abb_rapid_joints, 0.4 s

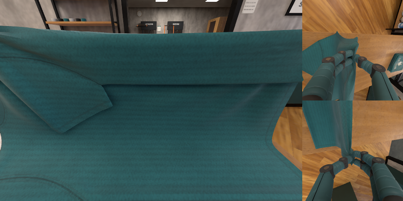R joints 84 93 -56 130 91 -81 61, 409 -287 261, 38 0 -93, 93 -1 38, 0, tips 0 -8 145, 12 8 146, -12 8 147. L joints 104 101 -82 128 -86 74 51, 413 332 264, 37 1 -93, 93 0 37, 0, tips 0 10 146, 12 -7 147, -12 -7 146. Torso joints 483. Base. Head 0 30. Camera 200 0 243, 86 0 -50, 0 -100 0
T_ROB_R: MoveAbsJ [83.7,93.0,-56.3,130.5,90.8,-81.4,60.7], vmax, fine, tool0;
T_ROB_R: g_MoveTo 0.0;
T_ROB_R: Set_thumb [0.0,-8.2,145.0];
T_ROB_R: Set_index [11.5,8.5,146.4];
T_ROB_R: Set_middle [-11.5,7.7,146.9];
T_ROB_L: MoveAbsJ [103.6,100.7,-81.9,127.5,-86.5,74.1,50.6], vmax, fine, tool0;
T_ROB_L: g_MoveTo 0.2;
T_ROB_L: Set_thumb [0.0,10.1,146.3];
T_ROB_L: Set_index [11.5,-6.9,147.3];
T_ROB_L: Set_middle [-11.5,-7.5,146.4];
Set_torso [483.0];
Set_base [0.0,0.0,0.0];
Set_head [0.1,30.1];

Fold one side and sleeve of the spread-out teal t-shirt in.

T_ROB_R: MoveAbsJ [83.7,93.2,-56.2,130.6,90.9,-81.4,60.7], vmax, fine, tool0;
T_ROB_R: Set_thumb [0.0,13.3,133.0];
T_ROB_R: Set_index [11.5,-8.4,138.2];
T_ROB_R: Set_middle [-11.5,-10.0,138.3];
T_ROB_L: MoveAbsJ [103.6,100.9,-81.9,127.7,-86.5,74.1,50.7], vmax, fine, tool0;
T_ROB_L: g_MoveTo 0.0;
T_ROB_L: Set_thumb [0.0,-15.3,132.5];
T_ROB_L: Set_index [11.5,12.4,137.4];
T_ROB_L: Set_middle [-11.5,9.3,138.7];
Set_base [-1.0,0.0,0.0];
Set_head [0.2,30.1];
